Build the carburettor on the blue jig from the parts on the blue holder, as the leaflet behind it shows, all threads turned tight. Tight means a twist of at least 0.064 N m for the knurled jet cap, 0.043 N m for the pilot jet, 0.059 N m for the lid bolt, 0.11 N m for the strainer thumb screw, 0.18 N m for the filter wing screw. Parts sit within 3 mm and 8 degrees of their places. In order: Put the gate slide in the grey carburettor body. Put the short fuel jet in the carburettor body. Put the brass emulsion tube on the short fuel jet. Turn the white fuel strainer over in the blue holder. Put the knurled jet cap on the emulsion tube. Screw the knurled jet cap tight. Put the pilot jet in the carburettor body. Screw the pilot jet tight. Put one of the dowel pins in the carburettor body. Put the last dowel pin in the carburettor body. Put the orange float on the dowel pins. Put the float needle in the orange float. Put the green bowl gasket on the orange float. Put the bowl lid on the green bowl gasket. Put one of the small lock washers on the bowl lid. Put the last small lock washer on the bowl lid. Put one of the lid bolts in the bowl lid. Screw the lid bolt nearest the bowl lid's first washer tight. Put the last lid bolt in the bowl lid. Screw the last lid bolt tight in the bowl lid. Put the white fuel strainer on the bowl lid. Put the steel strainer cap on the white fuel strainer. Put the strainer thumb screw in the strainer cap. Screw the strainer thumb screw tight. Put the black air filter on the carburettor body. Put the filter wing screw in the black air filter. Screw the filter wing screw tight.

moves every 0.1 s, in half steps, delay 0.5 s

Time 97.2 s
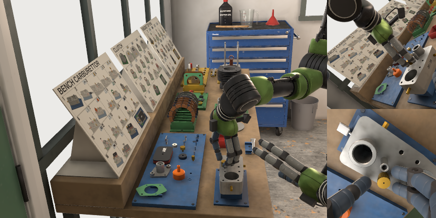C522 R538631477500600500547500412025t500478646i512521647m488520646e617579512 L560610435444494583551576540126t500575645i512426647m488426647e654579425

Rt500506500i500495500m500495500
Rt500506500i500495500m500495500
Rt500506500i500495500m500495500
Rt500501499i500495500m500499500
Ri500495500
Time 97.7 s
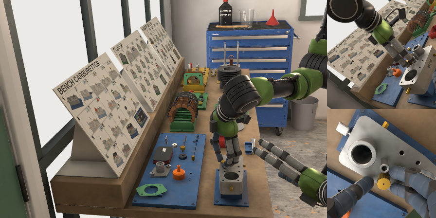C522 R538632477500600500547500412017t500483646i512517647m488517647e617579512 L560610435444494583551576540126t500575645i512426647m488426647e654579426

Ri500495500m500500499
Rt500505498i500498499m500496499
Rt500514494i500492496m500489496
Rt500519492i500489494m500486495
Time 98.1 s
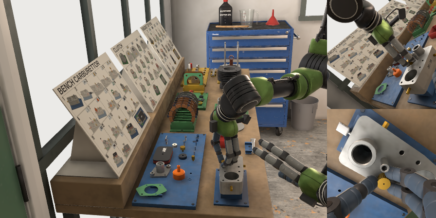C522 R538632477500600500547500412008t500487647i512512647m488514647e617579512 L560610435444494583551576540126t500575645i512426647m488426647e654579425

R502498501500502500500
R502498501500512500500i500489495m500487494
R502498501500522500500m500486494
R502498501500532500500t500517492i500489495m500485494
R502498501500536500500i500488495
R504496501500538500500
R504496501500538500500t500519490i500487494m500483493
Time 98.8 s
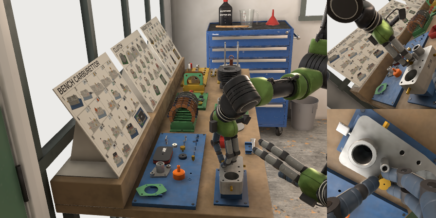C522 R538632478500600500547500412004t500489645i512509646m488513647e617579512 L560610435444494583551576540126t500575645i512426647m488426647e654579426

R502498501500528500500t500521489i500486493m500481492
hold
R502496499m500481491
hold
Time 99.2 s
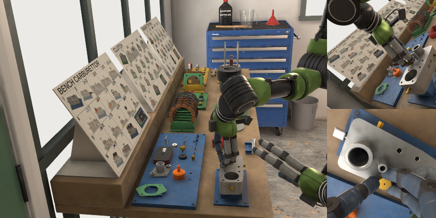C522 R538632478500600500534500406004t500490645i512508646m488513646e615578510 L560610435444494583551576540126t500575645i512426647m488426647e654579426

hold
hold
Rt500511495i500494497m500490496
Rt500501500i500499500m500500501
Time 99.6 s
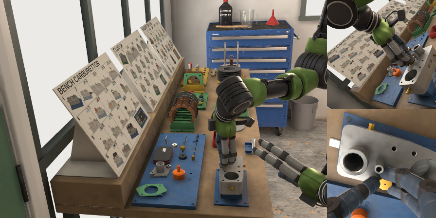C522 R538632478500600500518500402003t500490645i512507645m488513647e613577509 L560610435444494583551576540126t500575645i512426647m488426647e654579426

Rt500499500i500501500m500501500
Rt500497500i500503500m500502500
Rt500497499i500504499m500503499
Rt500492499i500511500m500508499
Rt500492500i500513500m500509499
Ri500513501m500504500
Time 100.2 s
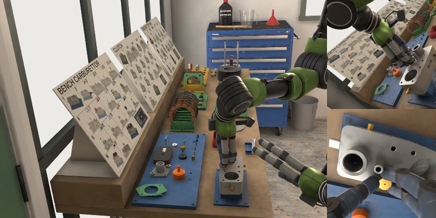C522 R538632478500600500518500402006t500488645i512508646m488515647e612577509 L560610435444494583551576540126t500575645i512426647m488426647e654579426

Rt500497501i500506501m500500501
Ri500501501
R502496501m500498500
R502490501
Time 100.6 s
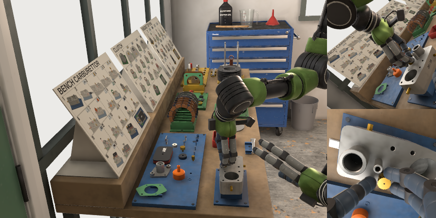C522 R538631477500600500518500402016t500483644i512514645m488519646e612577509 L560610435444494583551576540126t500575645i512426647m488426647e654579425

R502484501i500499500
R502480501
R502484501500494500500
R502490501500484500500
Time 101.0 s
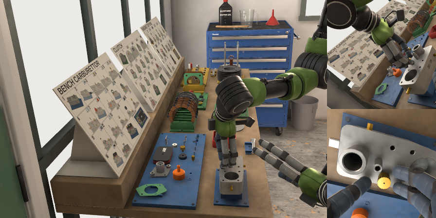C522 R538631477500600500518500402026t500479645i512522647m488521647e612577509 L560610435444494583551576540126t500575645i512426647m488426647e654579425

R502498501500472500500
R500500500500466500500
R501502502500462500500
R500502500500462500500
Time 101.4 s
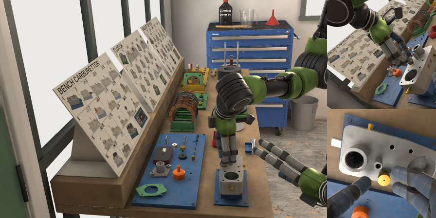C522 R538629477500600500518500402025t500478645i512521647m488520647e612577509 L560610435444494583551576540126t500575645i512426647m488426647e654579426

R501506502500468500500
R502510501500478500500
R502514501
R502512501
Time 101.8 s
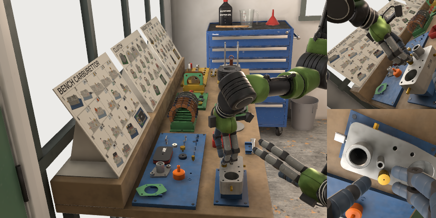C522 R538629477500600500531500405025t500478645i512521647m488520647e614578510 L560610435444494583551576540126t500575645i512426647m488426647e654579426

R502510501
hold
hold
hold
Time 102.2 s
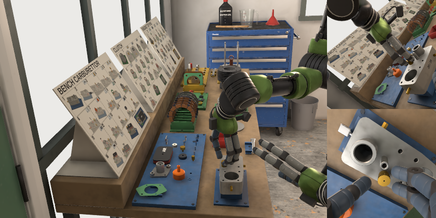C522 R538630478501600500546500411025t500478645i512521647m488520647e616578511 L560610435444494583551576540126t500575645i512426647m488426647e654579426

Rt500505500i500495500m500495500
hold
Rt500505500i500495500m500495500
Rt500505500i500495500m500495500
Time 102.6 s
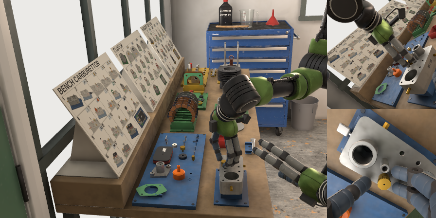C522 R538632478501600500547500412025t500478645i512521647m488520647e617579512 L560610435444494583551576540126t500575645i512426647m488426647e654579426

Rt500505500i500495500m500495500
Rt500505500i500495500m500498500
Rt500505500i500495500m500500499
Rt500501500i500495500
Ri500495500
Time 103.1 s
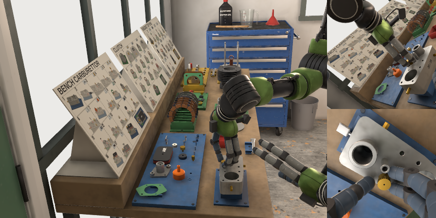C522 R538632478500600500547500412015t500483646i512516647m488516647e617579512 L560610435444494583551576540126t500575645i512426647m488426647e654579425

Ri500494500
Rt500510496i500494497m500494498
Rt500519491i500488493m500487495
Rt500525487i500483490m500482493
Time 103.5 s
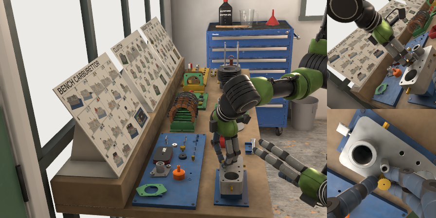C522 R538632478500600500547500412008t500488646i512511647m488515647e617579512 L560610435444494583551576540126t500575645i512426647m488426647e654579425

R502498499
R502496499498506501500t500522488i500485493
R504496499500518500500i500489495m500482492
R504496499500528500500
R504496499500534500500
R504496499500538500500
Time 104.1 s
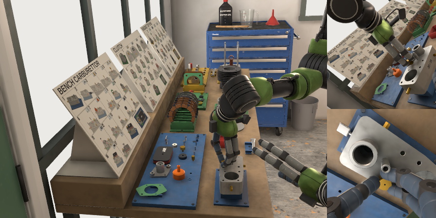C522 R538632478500600500547500412002t500491645i512505645m488514646e617579512 L560610435444494583551576540126t500575645i512426647m488426647e654579426

R504496499500540500500i500492496m500481492
R504496499500534500500
hold
hold
